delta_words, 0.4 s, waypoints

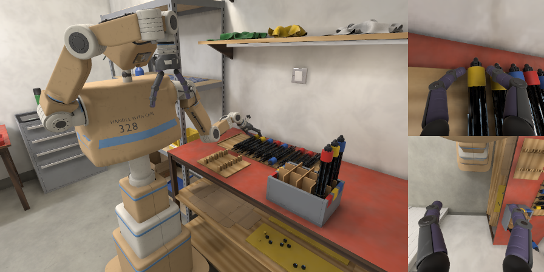R -120 179 770, 0 100 0, 74 0 67, 126, tips 0 -74 146, 0 74 147. L 340 611 1443, 69 67 28, 63 -36 -69, 40, tips 0 28 146, 0 -28 147. Base. Camera 1447, -1 39 92, 100 4 0

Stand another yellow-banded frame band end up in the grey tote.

R right 0 tipaway 0 L right 4 down 4 cw 1 close 7t500494500i500506500 B500500500
